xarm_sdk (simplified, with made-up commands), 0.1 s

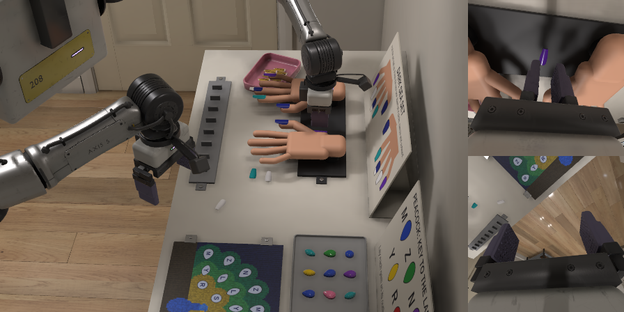R 505 -142 275, 0 0 -100, 0 -100 0, 94. L 518 370 58, 0 0 -100, 43 -90 0, 20. Base. Camera 1234 -853 1232, -46 58 -67, 81 58 -6
right.set_servo_cartesian([505.2, -141.7, 274.8, 179.9, 0.0, 0.0])
right.set_gripper_position(850)
left.set_servo_cartesian([517.5, 370.1, 57.6, 179.8, 0.1, 25.8])
left.set_gripper_position(182)
base.move(0.0, 0.0, 0.0)

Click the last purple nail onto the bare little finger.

right.set_servo_cartesian([505.2, -141.5, 274.7, 180.0, 0.0, 0.0])
left.set_servo_cartesian([517.2, 369.6, 42.9, 179.8, 0.1, 25.6])
